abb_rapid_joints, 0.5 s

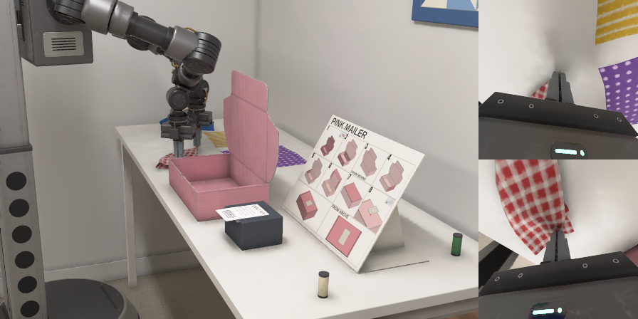R joints 68 23 -110 100 -64 -25 118, 412 -165 816, 0 0 -100, 73 -68 0, 2. L joints 72 -16 -125 40 -58 10 21, 552 -13 814, 0 0 -100, 73 -68 0, 2. Torso joints 856. Base. Camera -376 -2002 1412, 47 84 -29, 87 -49 1
T_ROB_R: MoveAbsJ [68.3,23.0,-110.3,100.0,-64.2,-24.7,117.9], vmax, fine, tool0;
T_ROB_R: g_MoveTo 1.7;
T_ROB_L: MoveAbsJ [72.3,-15.8,-124.6,39.8,-57.7,9.8,21.0], vmax, fine, tool0;
T_ROB_L: g_MoveTo 1.9;
Set_torso [856.3];
Set_base [0.0,0.0,0.0];

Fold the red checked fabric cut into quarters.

T_ROB_R: MoveAbsJ [72.0,22.7,-108.1,106.4,-70.1,-22.9,125.2], vmax, fine, tool0;
T_ROB_R: g_MoveTo 2.8;
T_ROB_L: MoveAbsJ [77.9,-10.3,-118.9,53.6,-61.2,5.4,25.2], vmax, fine, tool0;
T_ROB_L: g_MoveTo 3.0;
Set_base [-0.1,0.0,0.0];
